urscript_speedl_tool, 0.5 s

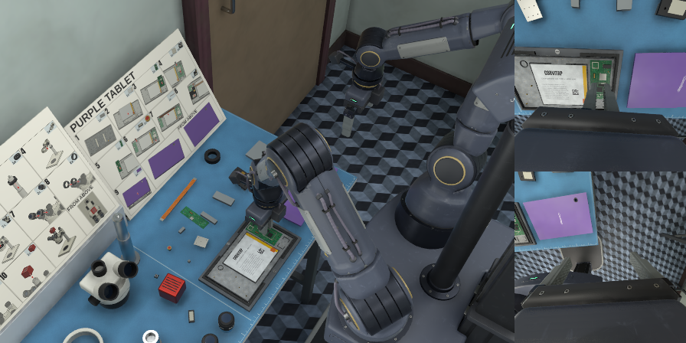R 270 1149 1027, 0 100 0, 55 0 84, 110. L 46 1319 811, 0 100 0, 60 0 80, 12. Base. Camera 2161, 1 80 60, 100 -2 0

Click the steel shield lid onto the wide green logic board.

speedl(in_tool([0.000, -0.001, 0.000, 0.00, 0.00, 0.00]), a=5) # right
rq_move(0) # right
speedl(in_tool([0.108, -0.122, -0.036, 0.00, 0.00, 1.22]), a=5) # left
rq_move(169) # left
set_base([0.000, 0.000, 0.000])
